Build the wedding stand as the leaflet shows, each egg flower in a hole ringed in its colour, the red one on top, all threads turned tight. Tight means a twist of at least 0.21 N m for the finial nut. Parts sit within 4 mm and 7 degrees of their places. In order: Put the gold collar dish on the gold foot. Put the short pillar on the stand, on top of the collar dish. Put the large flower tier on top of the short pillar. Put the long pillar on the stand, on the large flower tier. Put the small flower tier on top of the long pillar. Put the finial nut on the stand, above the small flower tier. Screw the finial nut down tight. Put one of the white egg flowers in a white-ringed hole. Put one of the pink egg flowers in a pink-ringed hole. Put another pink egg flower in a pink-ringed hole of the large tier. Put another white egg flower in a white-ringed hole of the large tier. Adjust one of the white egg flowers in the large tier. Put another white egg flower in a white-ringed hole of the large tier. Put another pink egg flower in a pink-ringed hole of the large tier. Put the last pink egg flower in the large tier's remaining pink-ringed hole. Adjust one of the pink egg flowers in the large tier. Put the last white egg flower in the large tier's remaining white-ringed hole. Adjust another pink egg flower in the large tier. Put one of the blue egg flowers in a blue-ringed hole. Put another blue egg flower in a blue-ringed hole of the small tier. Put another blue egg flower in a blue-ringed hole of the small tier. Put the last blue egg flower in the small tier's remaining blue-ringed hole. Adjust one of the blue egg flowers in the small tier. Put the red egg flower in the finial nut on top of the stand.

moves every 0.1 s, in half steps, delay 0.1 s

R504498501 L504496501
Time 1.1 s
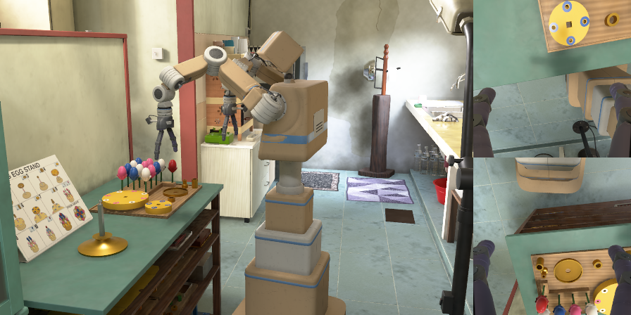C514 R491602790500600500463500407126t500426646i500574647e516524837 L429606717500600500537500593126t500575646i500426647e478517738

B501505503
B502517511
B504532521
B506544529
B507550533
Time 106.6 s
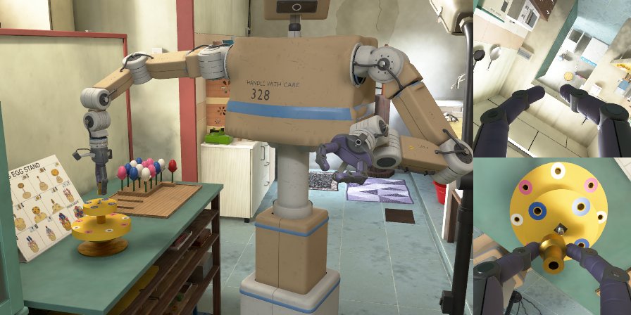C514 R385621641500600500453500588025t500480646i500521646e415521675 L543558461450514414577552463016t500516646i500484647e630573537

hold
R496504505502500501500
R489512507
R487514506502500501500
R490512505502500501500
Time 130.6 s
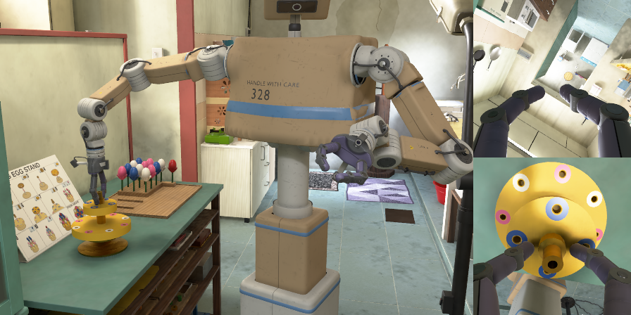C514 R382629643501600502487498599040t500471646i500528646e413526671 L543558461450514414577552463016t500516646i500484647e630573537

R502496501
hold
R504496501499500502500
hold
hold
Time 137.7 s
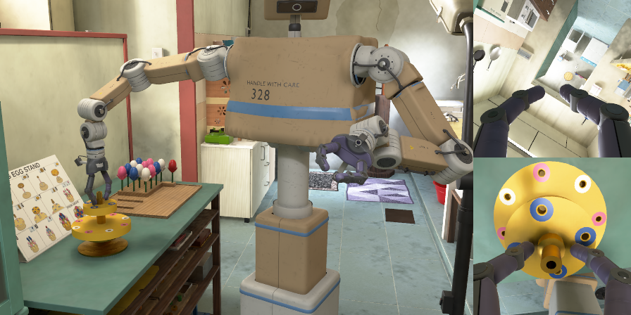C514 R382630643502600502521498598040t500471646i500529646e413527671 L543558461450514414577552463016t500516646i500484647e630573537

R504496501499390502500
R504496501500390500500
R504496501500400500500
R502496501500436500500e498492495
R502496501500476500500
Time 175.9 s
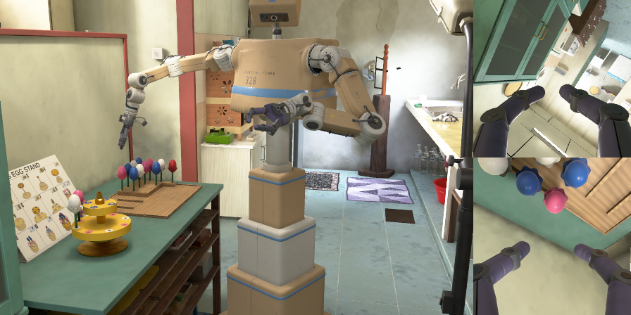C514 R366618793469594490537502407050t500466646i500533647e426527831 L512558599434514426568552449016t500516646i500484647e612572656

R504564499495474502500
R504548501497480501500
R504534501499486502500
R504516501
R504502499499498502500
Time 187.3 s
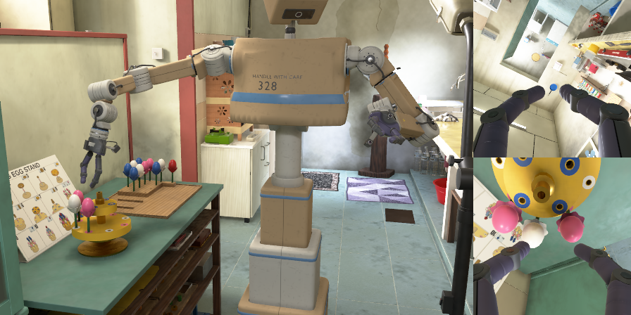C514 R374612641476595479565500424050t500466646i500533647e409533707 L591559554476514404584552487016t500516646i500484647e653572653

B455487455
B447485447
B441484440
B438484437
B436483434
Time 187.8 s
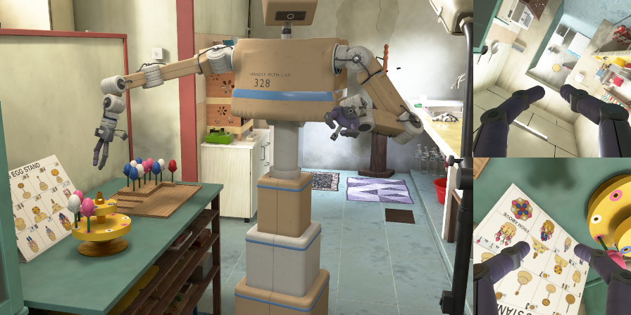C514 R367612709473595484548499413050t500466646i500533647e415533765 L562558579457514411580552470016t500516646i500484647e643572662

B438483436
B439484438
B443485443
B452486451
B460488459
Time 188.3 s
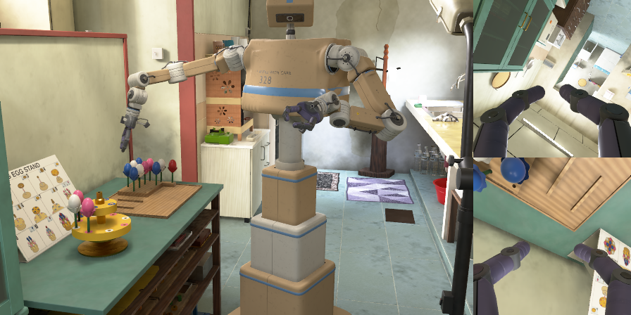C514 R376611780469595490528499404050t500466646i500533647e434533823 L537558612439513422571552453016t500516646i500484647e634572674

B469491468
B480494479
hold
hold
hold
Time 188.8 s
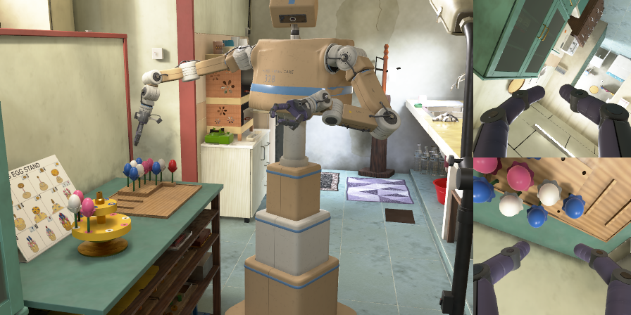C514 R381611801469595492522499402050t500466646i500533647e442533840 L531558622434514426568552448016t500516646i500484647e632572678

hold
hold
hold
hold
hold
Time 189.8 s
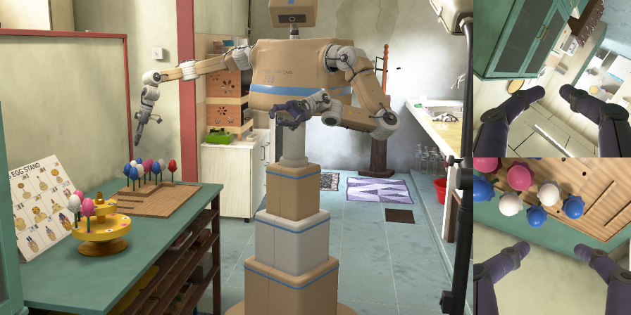C514 R383611803469594491527499404050t500466646i500533647e443532845 L531558622434514426568552448016t500516646i500484647e632572678

R509556510499474504500
R503570503499472504500
R502566501499474504500
R504550499499480504500
R504532501499486504500
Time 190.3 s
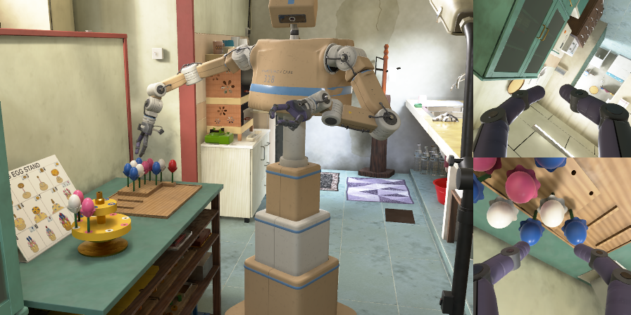C514 R384628804469594483548500412050t500466646i500533647e445537845 L531558622434514426568552448016t500516646i500484647e632572678

R504514501499492502500
R504502501
hold
hold
R503516499
R502538501
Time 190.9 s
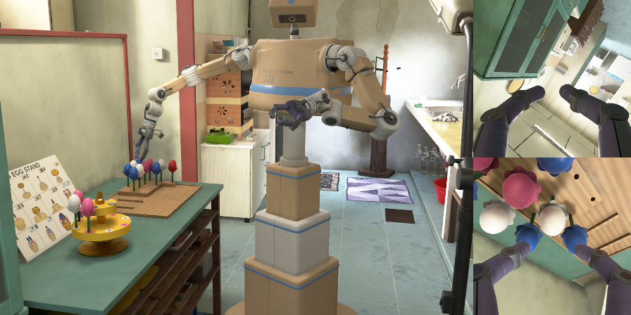C514 R384630804469593482551500414050t500466646i500533647e445540844 L531558622434514426568552448016t500516646i500484647e632572678

R502546501
R504544501
R504538499
R504532499
R504518501
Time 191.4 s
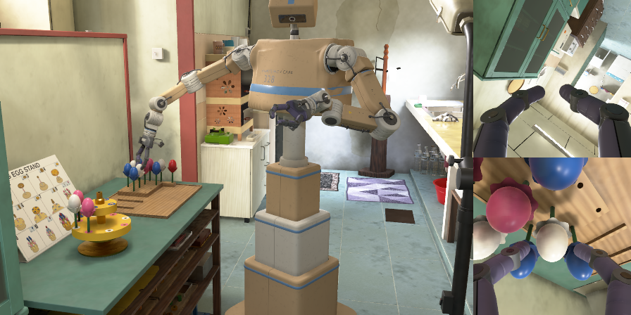C514 R384643804470593481551500414050t500466646i500533647e446547838 L531558622434514426568552448016t500516646i500484647e632572678

hold
hold
hold
Rt500507500i500494500
Rt500513500i500488500
Rt500513500i500488500
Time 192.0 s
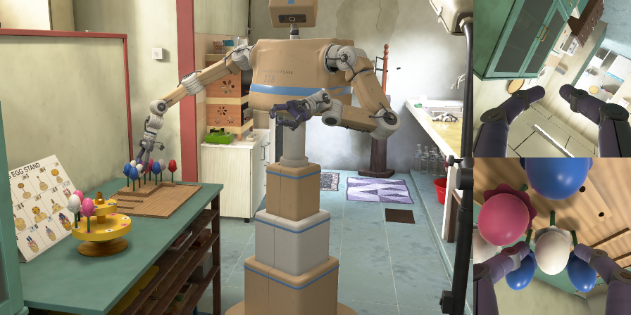C514 R384645804469593482551500414044t500470646i500531647e446547837 L531558622434514426568552448016t500516646i500484647e632572678

Rt500502499i500497499
Rt500503498i500493497
Rt500504498i500491497
R503492499t500507498i500491498
R503474499
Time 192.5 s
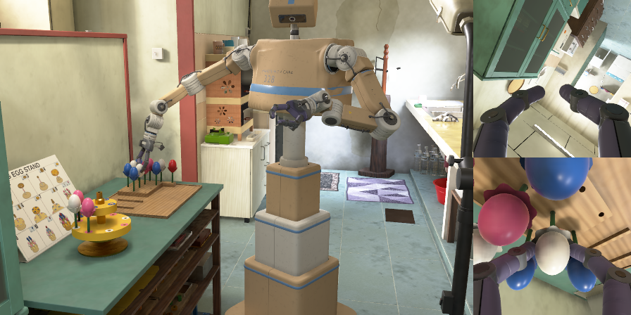C514 R384645804469593482551500414034t500475646i500525646e446547838 L531558622434514426568552448016t500516646i500484647e632572678

R504452501
R504428501
R504410501
R502392501501500498500
R501390503
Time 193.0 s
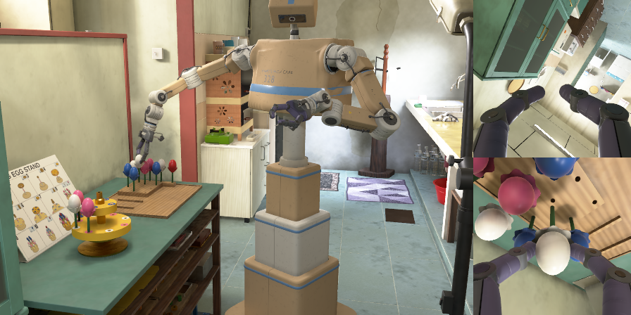C514 R384628804469593482551500414034t500475646i500526647e445536847 L531558622434513426568552448016t500516646i500484647e632572678

R501396503
R501406504501500498500
R503432503
R501454503
R502474501501500498500
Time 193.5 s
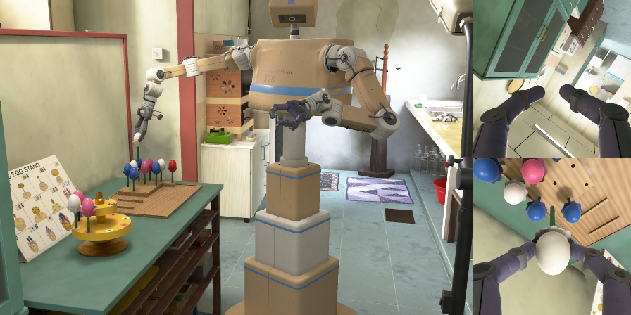C514 R384605805470594482551500414034t500475646i500526647e445527851 L531558622434514426568552448016t500516646i500484647e632572678

hold
hold
hold
hold
B504500505
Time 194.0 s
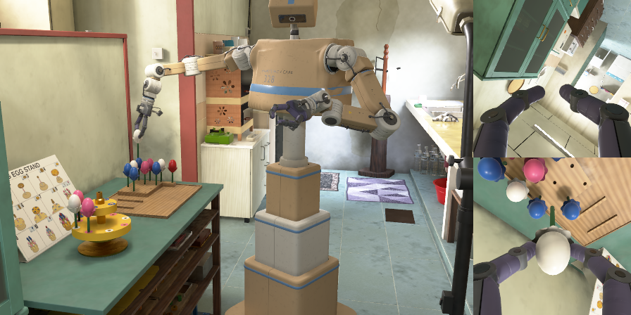C514 R383604805471594483551500414034t500475646i500526647e445527850 L531558622434514426568552448016t500516646i500484647e632572678

B510501514
B517503524
B525504534
B531504542
B535505548
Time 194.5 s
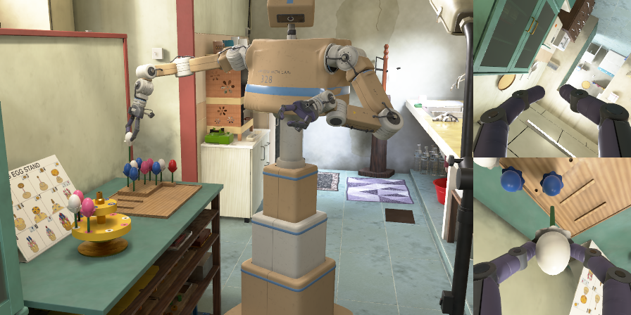C514 R375604777473594480559500420034t500475646i500526647e431527828 L540558610442514420573552456016t500516646i500484647e635572677

B539507554
B543507559
B544507561
B544507560
B543507558
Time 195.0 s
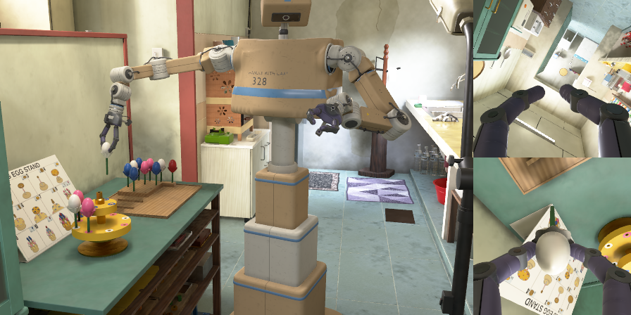C514 R366604717478594474576500434034t500475646i500526647e410527779 L563559590460514409581552472016t500516646i500484647e642572675

B539507554
B536506549
B531505543
B525504535
B518502525
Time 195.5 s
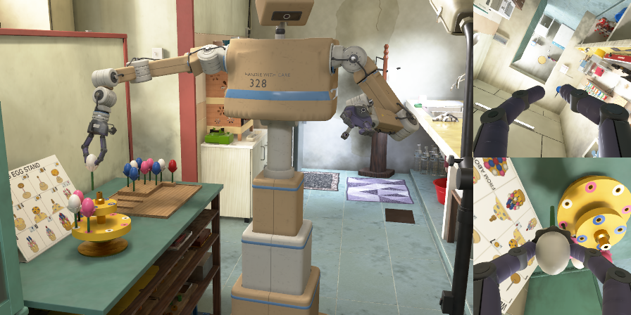C514 R368604668482594471586500449034t500475646i500526647e401527737 L585559577477514404584552487016t500516646i500484647e647572675

B511501515
hold
hold
hold
hold
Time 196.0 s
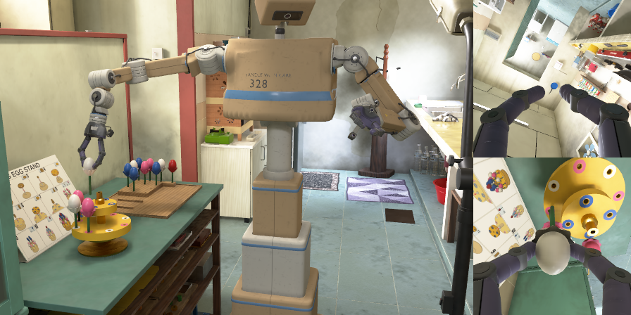C514 R369603661483594470587500451034t500475646i500526647e400527731 L589558576479513403585552489016t500516646i500484647e648572675

hold
hold
hold
hold
hold
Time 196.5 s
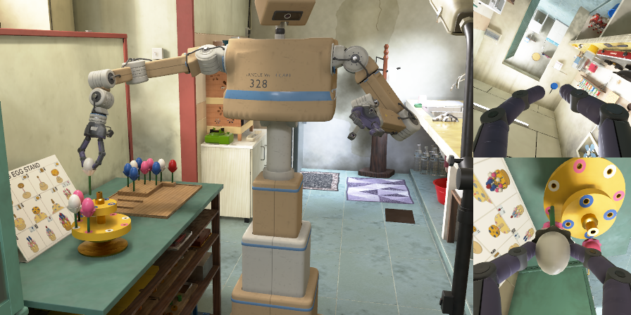C514 R369604661483594470587500451034t500475646i500526647e400527731 L589558576479514403585552489016t500516646i500484647e648572675

hold
R503512503
R504530506503500499500
R506544508503498497500
R505550510
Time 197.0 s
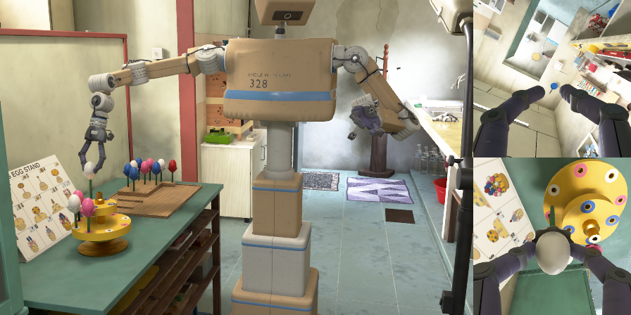C514 R370610661485595472587500451034t500475646i500526647e401530729 L589558576479514403585552489016t500516646i500484647e648572675

R505542510503500499500
R506530508
R503512503500500500500
hold
hold
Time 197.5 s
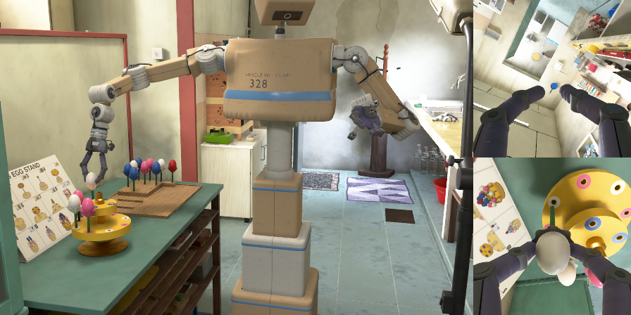C514 R370617663486595473587499452034t500475646i500526647e401533729 L589558576479514403585552489016t500516646i500484647e648572675

R503496503
R503498503
R503508499501500498500
R503518497
R504522499
R503520503
R504520501498500499500
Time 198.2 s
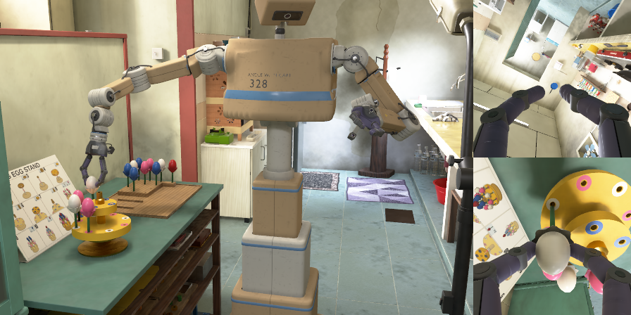C514 R370622662487595473587499452034t500475646i500526647e402535726 L589558575479514403585552489016t500516646i500484647e648572675

R504522501
R502522501
R501520503
R502510501
hold
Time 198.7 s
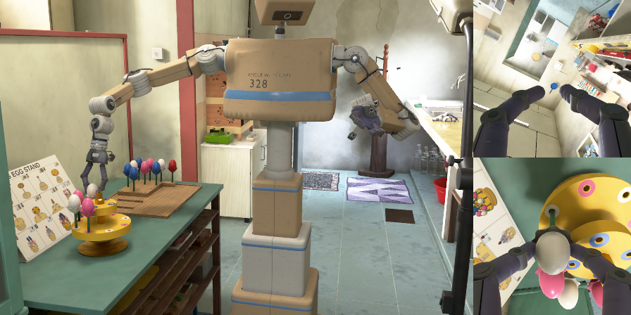C514 R370629662487595473587498452034t500475646i500526647e403538725 L589558576479514403585552489016t500516646i500484647e648572675

hold
R503496503
Rt500504499i500493498
Rt500501500i500498500
R504494501t500499500i500501500
Rt500497500i500503500
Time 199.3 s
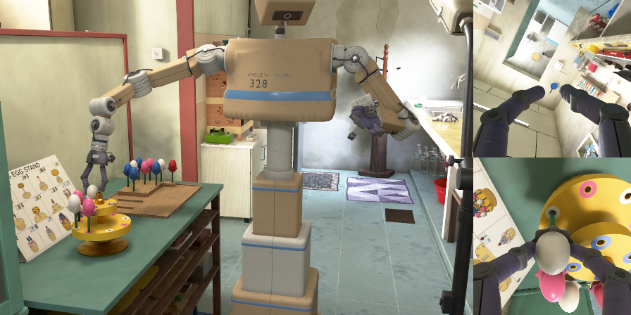C514 R370629662487595472587498452035t500475646i500526647e403538725 L589558576479514403585552489016t500516646i500484647e648572675

R502490501t500495500i500505500
R501470503t500493500i500507500
R503444503i500505500
R503414499494500504500
R501402490489500509500
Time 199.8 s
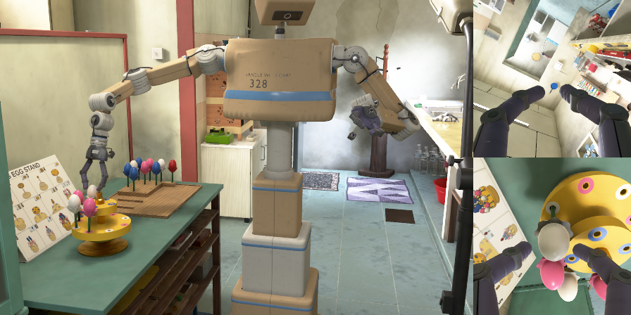C514 R370621662486595472587498451049t500467646i500533647e401533729 L589558576479514403585552489016t500516646i500484647e648572675

R492432455484500509500
R483476414482500511500
R479508396483500511500
R480520404488500511500
R486518430491500508500
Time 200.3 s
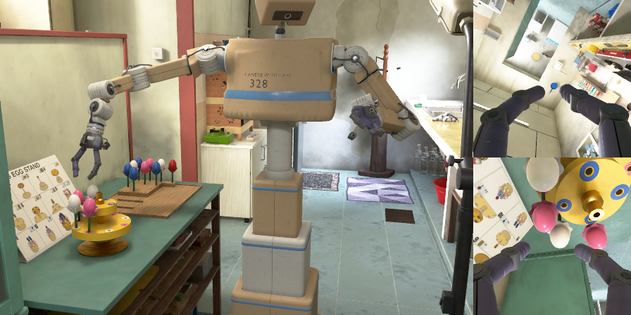C514 R366611643478588459588499452050t500467646i500533647e404536718 L588559575479514403585552489016t500516646i500484647e648572675

R492510455492500506500
R497502478
hold
hold
hold
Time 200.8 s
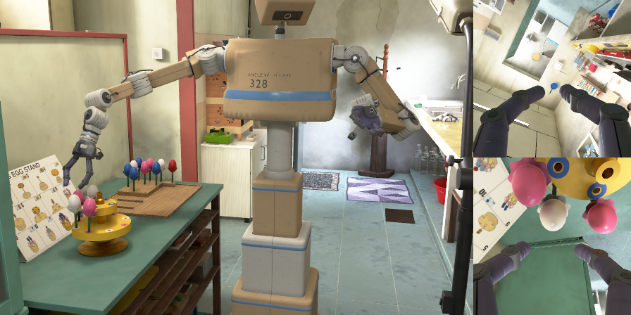C514 R364614634476586455588500452050t500467646i500533647e406538712 L589558576479514403585552489016t500516646i500484647e648572675

R504518501
R504540501
R504548501
R503546503
R503540503
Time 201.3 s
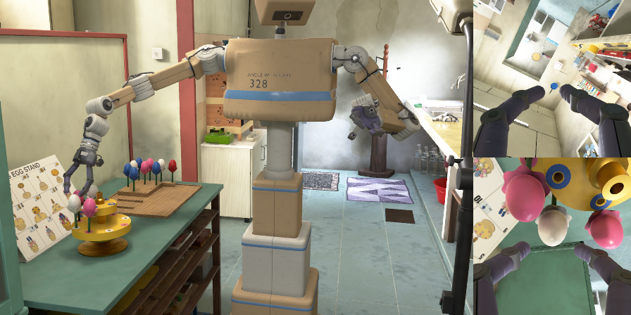C514 R364623634476586455588500452050t500467646i500533647e409543709 L589558576479514403585552489016t500516646i500484647e648572675

R504532501
R504518501
R503502503
hold
hold
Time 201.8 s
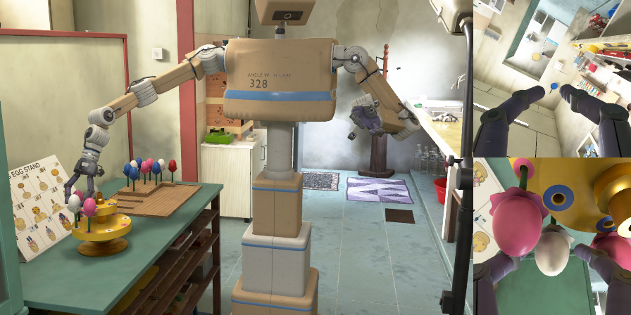C514 R364629634475586455588500452050t500467646i500533647e411545706 L589558576479514403585552489016t500516646i500484647e648572675

hold
Rt500506500i500494500
Rt500512500i500488500
Rt500512500i500488500
Rt500502500i500498500
Rt500503499i500494498
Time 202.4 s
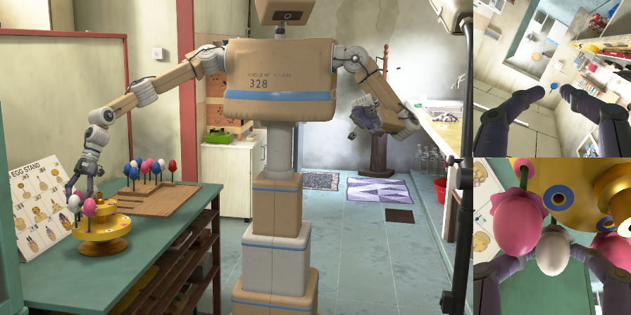C514 R364629634475586455588500452034t500475647i500526648e411545706 L589558576479514403585552489016t500516646i500484647e648572675

Rt500504498i500491497
Rt500507498i500490497
R503494499504500501500
R504494495506500502500
R506494494508500503500
